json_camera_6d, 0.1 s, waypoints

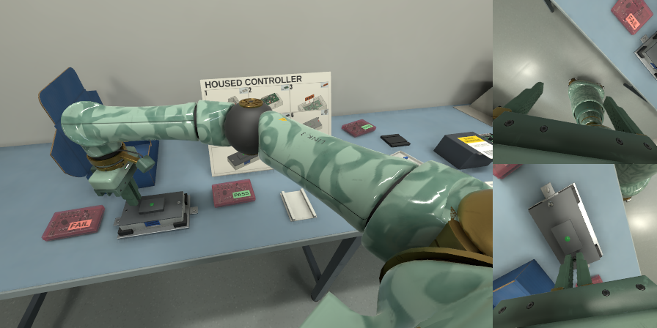R -278 85 522, 1 75 67, -3 67 -75, 8. L -416 159 202, 0 75 66, 78 -42 47, 110. Base. Head -39 41. Camera 495, 0 -75 -66
{"right": {"position": [-0.278, 0.085, 0.522], "rotation": [0.999, 0.011, -0.030, -0.030, 0.666, -0.745], "gripper": 0.008}, "left": {"position": [-0.416, 0.159, 0.202], "rotation": [-0.630, -0.515, 0.582, 0.777, -0.416, 0.473], "gripper": 0.110}, "base": [0.000, 0.000, 0.000], "head": [-0.681, 0.724]}

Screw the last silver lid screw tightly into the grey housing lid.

{"right": {"position": [-0.296, 0.099, 0.534], "rotation": [0.998, -0.046, 0.046, 0.065, 0.667, -0.743], "gripper": 0.007}, "left": {"position": [-0.415, 0.159, 0.201], "rotation": [-0.630, -0.515, 0.581, 0.777, -0.417, 0.472], "gripper": 0.110}, "base": [0.000, 0.001, 0.000], "head": [-0.665, 0.719]}
